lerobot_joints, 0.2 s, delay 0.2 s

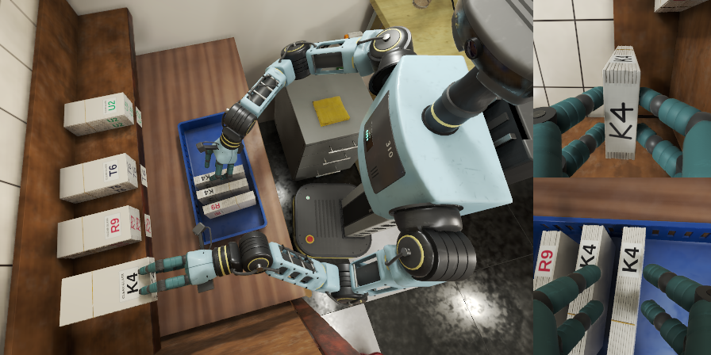R joints 55 30 -64 102 47 -71 131, 549 -24 126, 45 33 -83, 41 -90 -14, 35, tips 18 -26 131, 19 25 131, -19 25 131, -19 -26 131. L joints 12 15 -8 120 -27 -47 35, 614 294 321, 96 26 5, 4 3 -100, 20, tips 19 18 130, 19 -19 131, -19 -19 131, -19 17 130. Torso joints 706. Base. Camera 374 262 857, 1 -34 -94, -100 -1 0
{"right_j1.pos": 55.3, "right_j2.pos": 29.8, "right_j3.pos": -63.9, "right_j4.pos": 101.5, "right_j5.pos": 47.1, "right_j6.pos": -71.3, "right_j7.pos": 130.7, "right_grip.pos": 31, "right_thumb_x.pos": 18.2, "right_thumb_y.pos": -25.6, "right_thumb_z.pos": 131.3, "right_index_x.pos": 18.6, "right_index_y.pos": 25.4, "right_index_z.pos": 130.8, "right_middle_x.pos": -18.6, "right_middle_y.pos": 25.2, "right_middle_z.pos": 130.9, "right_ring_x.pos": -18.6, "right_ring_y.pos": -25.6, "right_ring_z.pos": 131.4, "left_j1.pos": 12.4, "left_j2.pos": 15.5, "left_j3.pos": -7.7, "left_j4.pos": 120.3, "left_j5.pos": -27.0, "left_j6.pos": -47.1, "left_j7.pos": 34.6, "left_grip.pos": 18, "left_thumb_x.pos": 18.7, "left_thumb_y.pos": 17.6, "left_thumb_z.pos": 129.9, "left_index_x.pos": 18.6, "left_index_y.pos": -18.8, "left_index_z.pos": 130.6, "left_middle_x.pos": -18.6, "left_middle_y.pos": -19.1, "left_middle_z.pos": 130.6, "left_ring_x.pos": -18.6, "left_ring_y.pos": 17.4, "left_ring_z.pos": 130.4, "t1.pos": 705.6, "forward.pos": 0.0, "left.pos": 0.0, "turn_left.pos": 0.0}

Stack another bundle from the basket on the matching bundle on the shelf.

{"right_j1.pos": 55.2, "right_j2.pos": 29.8, "right_j3.pos": -63.9, "right_j4.pos": 101.6, "right_j5.pos": 46.8, "right_j6.pos": -71.1, "right_j7.pos": 130.9, "right_grip.pos": 31, "right_thumb_x.pos": 18.2, "right_thumb_y.pos": -25.6, "right_thumb_z.pos": 131.4, "right_index_x.pos": 18.6, "right_index_y.pos": 25.0, "right_index_z.pos": 130.7, "right_middle_x.pos": -18.6, "right_middle_y.pos": 25.1, "right_middle_z.pos": 130.9, "right_ring_x.pos": -18.6, "right_ring_y.pos": -25.5, "right_ring_z.pos": 131.5, "left_j1.pos": 10.5, "left_j2.pos": 10.4, "left_j3.pos": -4.8, "left_j4.pos": 106.1, "left_j5.pos": -35.7, "left_j6.pos": -32.1, "left_j7.pos": 42.4, "left_grip.pos": 5, "left_thumb_x.pos": 18.7, "left_thumb_y.pos": -3.4, "left_thumb_z.pos": 120.9, "left_index_x.pos": 18.6, "left_index_y.pos": 16.2, "left_index_z.pos": 110.6, "left_middle_x.pos": -18.6, "left_middle_y.pos": 15.9, "left_middle_z.pos": 110.6, "left_ring_x.pos": -18.6, "left_ring_y.pos": -16.6, "left_ring_z.pos": 110.8, "t1.pos": 705.7, "forward.pos": -0.2, "left.pos": 0.0, "turn_left.pos": 0.0}
